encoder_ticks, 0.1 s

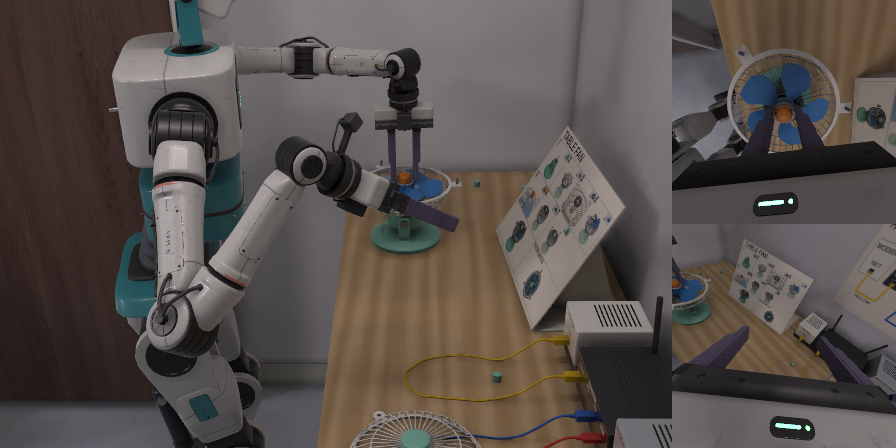R joints -9 47 38 140 -108 81 -4, 432 -326 325, 77 31 -55, 42 -90 9, 128. L joints 75 36 -73 91 -102 97 133, 504 182 169, 0 -1 -100, 99 -16 1, 39. Torso joints 391. Base. Camera 166 -1497 917, 9 89 -45, 99 -13 -5
1950,2581,2485,3642,820,2964,2006,128,2900,2457,1212,3080,886,3151,3564,39,391,0,0,2048

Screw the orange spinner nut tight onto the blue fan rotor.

1950,2581,2485,3642,820,2964,2006,128,2900,2456,1212,3080,886,3153,3576,18,391,0,0,2048
